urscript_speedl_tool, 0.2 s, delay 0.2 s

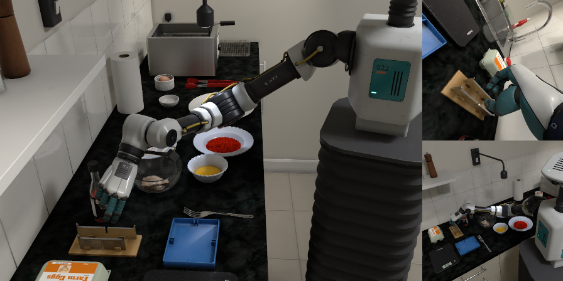R -266 715 884, -41 91 -4, -6 -7 -100, 22, tips 15 28 124, 24 65 126, 6 65 125, -10 40 66, -21 39 60. Base. Camera 818, -1 50 87, 100 3 0

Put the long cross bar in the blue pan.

speedl(in_tool([0.027, -0.012, 0.073, -0.01, -0.02, 0.01]), a=5)
rq_move(198)
set_thumb([0.000, 0.000, 0.000])
set_index([0.000, 0.000, 0.000])
set_middle([0.000, 0.000, 0.000])
set_ring([0.000, 0.000, 0.000])
set_little([0.000, 0.000, 0.000])
set_base([0.000, 0.000, 0.00])
